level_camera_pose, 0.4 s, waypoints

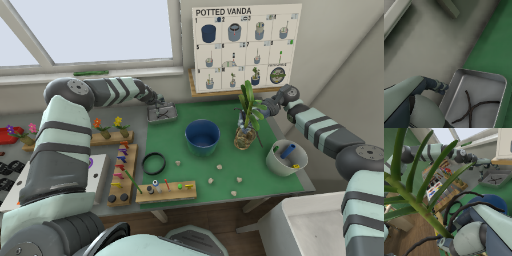R 168 399 307, -44 19 -88, -82 31 48, 0, tips 10 33 104, 15 37 103, 5 38 53, -9 37 47. L -168 577 591, 0 100 -1, -15 -1 -99, 81, tips 13 10 103, 20 -89 104, 5 -90 105, -8 -34 55. Base. Head 15 51. Camera 1444, 0 78 62, 100 0 0
R542600327456519412418531548000t500500500i500500500m500500500r500500500 L458644398500600499485499401081t500500500i500500500m500500500r500500500 B500500500 E500500

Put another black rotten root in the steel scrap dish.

R538600328451518415419525552000t510520492i504485491 L459642396502600495492495400070t500488501i500507501m500508500r500500499
